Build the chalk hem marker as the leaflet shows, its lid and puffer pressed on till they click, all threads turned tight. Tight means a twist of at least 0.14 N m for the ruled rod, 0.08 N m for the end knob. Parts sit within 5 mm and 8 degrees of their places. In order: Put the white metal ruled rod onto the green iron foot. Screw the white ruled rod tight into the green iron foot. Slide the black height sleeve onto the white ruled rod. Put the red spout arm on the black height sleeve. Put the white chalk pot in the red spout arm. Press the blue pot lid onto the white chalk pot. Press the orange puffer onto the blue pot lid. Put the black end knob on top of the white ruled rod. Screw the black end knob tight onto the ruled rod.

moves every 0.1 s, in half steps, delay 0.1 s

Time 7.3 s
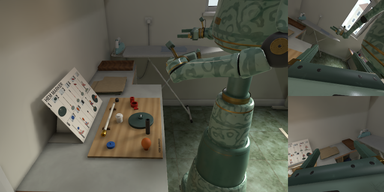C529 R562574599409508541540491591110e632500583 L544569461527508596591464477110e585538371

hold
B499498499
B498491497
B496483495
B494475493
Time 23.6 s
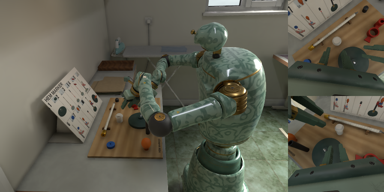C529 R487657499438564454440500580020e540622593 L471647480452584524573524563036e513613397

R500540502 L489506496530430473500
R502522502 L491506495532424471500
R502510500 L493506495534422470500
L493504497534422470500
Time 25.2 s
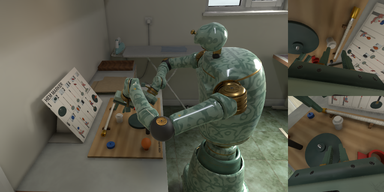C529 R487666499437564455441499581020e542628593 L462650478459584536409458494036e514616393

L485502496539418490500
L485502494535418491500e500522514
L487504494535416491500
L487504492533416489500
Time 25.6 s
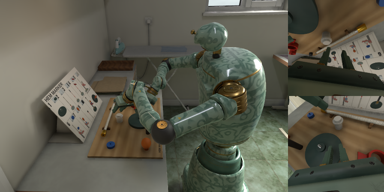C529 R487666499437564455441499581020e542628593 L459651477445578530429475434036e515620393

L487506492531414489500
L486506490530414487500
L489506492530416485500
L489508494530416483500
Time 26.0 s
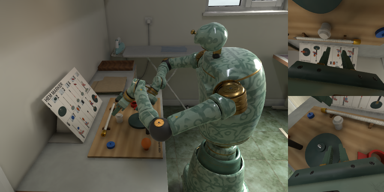C529 R487666499437564455441499581020e542628593 L456652475437577511480498402036e513622401

L489508496530418483500
L492510499531418481500
L492510501535420478500
L491512505539420480500
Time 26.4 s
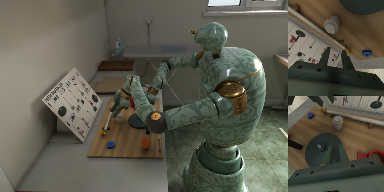C529 R487666499437564455441499581020e542628593 L453654474446584494540519410036e511622412

L489512510541424479500
L490512514540432482500
L492510515534442487500
L492508513525456492500
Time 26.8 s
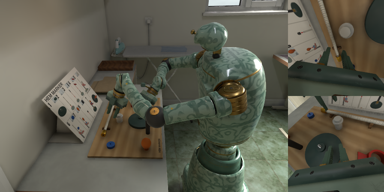C529 R487666499437564455441499581020e542628593 L451657476463593495583530453036e511621420

L493504509518472497500
L495502507512482498500
L494498511510486500500e507522517
L494498511510484500500e522564549
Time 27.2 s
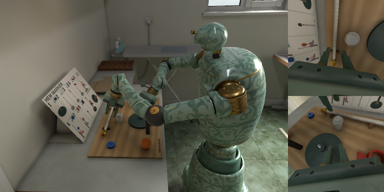C529 R487666499437564455441499581020e542628593 L450658478468595500593531479036e511621422

L495504505508484499500e532574564
L496510499504484499500e529552556
L498506498502488500500e517526534
hold
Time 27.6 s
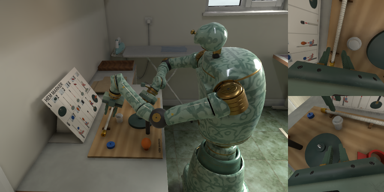C529 R487666499437564455441499581020e542628593 L448659480469595502595531491036e516632433

hold
L500498500
hold
hold
hold
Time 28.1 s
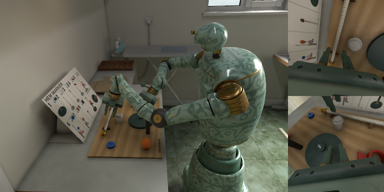C529 R487666499437564455441499581020e542628593 L448660480469595502595531494036e516634434

hold
hold
L502496500
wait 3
L498508500
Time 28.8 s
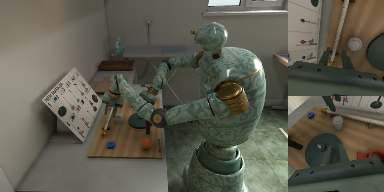C529 R487666499437564455441499581020e542628593 L448659480469595502595531494036e516634434

L494518499
L490532500
L486542500
L486542502
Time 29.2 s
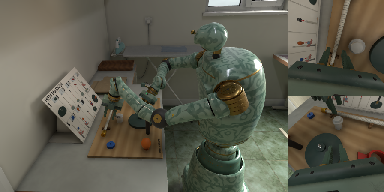C529 R487666499437564455441499581020e542628593 L446664480469595502595531494036e517634434

L488536502
L490526500
L494518499
L498508500
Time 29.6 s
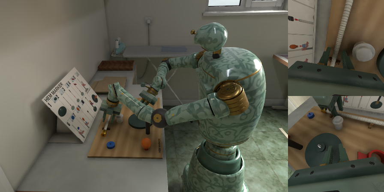C529 R487666499437564455441499581020e542628593 L444672480469595502595531494036e517634435

hold
hold
L500500500500500500464
hold
hold
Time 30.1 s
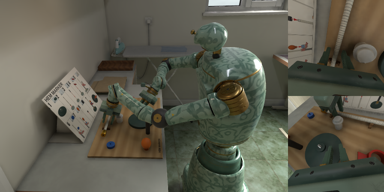C529 R487666499437564455441499581020e542628593 L444672480469595502595531494031e517634435

hold
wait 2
L502486500
L502470500502500502500
L503450504508500501500
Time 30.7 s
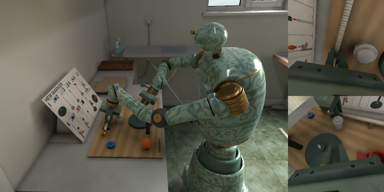C529 R487666499437564455441499581020e542628593 L443672480469595501595531493013e517634435

L503436508518502499500
L507422517538506496500
L514414528554510494500
L526414534564514492500e501514467
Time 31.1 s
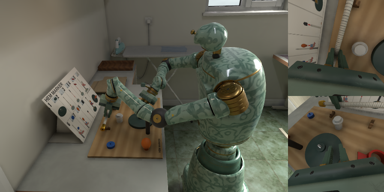C529 R487666499437564455441499581020e542628593 L444660482470594516595531496013e516633433

L536422535565516490500
L549430531567514490500
L563436525569512487500
L573444515569506485500
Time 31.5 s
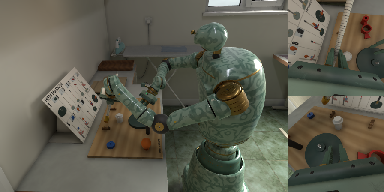C529 R487666499438564455441499581020e542628593 L451643490479577560597526500013e517638427

L580450508569502485500
L589456500569496485500e578596496
L598462493567490486500e601602511
L604470490561486489500e619598524
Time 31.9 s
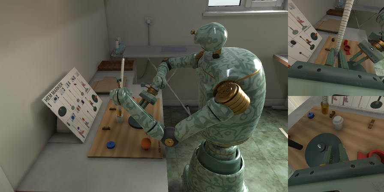C529 R487666499438564455441499581020e542628593 L467633492486541590599514509013e529655424

L603480488553486492500e629586533
L587494489540488496500e616564533
L568508492526494498500e597542525
L538516498514498498500
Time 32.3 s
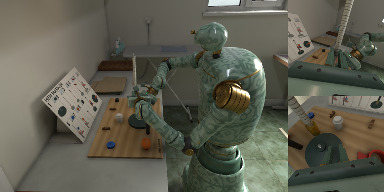C529 R488666499438564455441499581020e542628593 L487628489477506597597503523013e554673429

L516518502506500499500
L504514501
hold
hold
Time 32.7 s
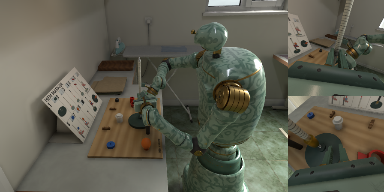C529 R487666499437564455441499581020e542628593 L492632489476500597597501524013e563676431

hold
L500500502
L498504502502500500500
L498506502
L500508500
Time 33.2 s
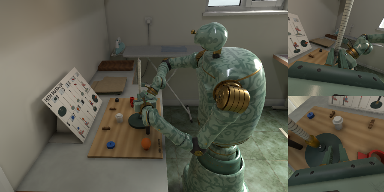C529 R487666499437564455441499581020e542628593 L492632489477500597597501523013e563676432

L500510500
L500510500
L502508500
L502508500
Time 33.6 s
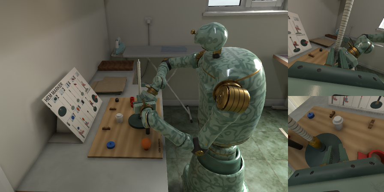C529 R487666499437564455441499581020e542628593 L492635489476499597597500524013e564676432

L502508500
L500508500
L500508500
L502508500
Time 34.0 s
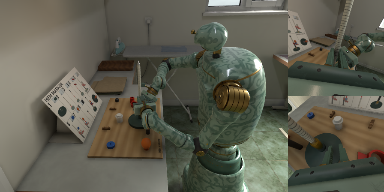C529 R487666499437564455441499581020e542628593 L492637489477499597597500523013e565677432

L500498500
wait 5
L500498502500500500523
L502498500
L503496491
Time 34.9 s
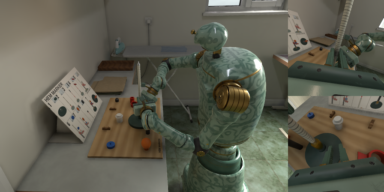C529 R488666499437564455441499581020e542628593 L492637489477499597597500523013e566677432

L507492479
L511486456
L518480434e501506451
L518484436e503504451
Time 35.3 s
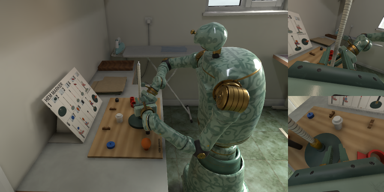C529 R487666499437564455441499581020e542628593 L493635483476499597597500524036e565677428

L514484449e501502455
L510488462e499500466
L508492474
L504496487
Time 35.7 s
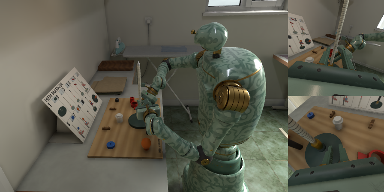C529 R488666499437564455441499581020e542628593 L496633473476499597597500524036e566678419

hold
hold
hold
R500500500 L500498500e500496486
L502492500e500488445
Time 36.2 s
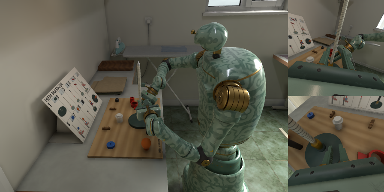C529 R487666499437564455441499581020e542628593 L496632472476499597597500524036e566678417

R502502500e506492497 L502484500e499474415
Re510488496 L502476500e496460410
Re513484494 L502470500e498448419
Re515482494 L502466500e497438426
